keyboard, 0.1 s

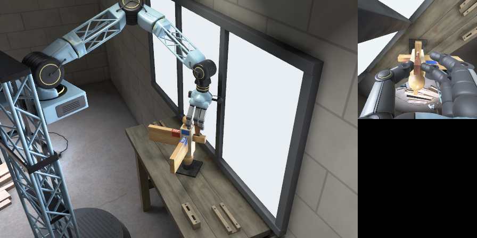R 77 899 1400, -8 100 4, -36 1 -93, 12, tips 0 -18 176, 30 38 178, 0 17 174, -30 58 178. Camera 1221, -1 54 84, 100 2 0

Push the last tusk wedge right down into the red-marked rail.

> f2 w1 x12
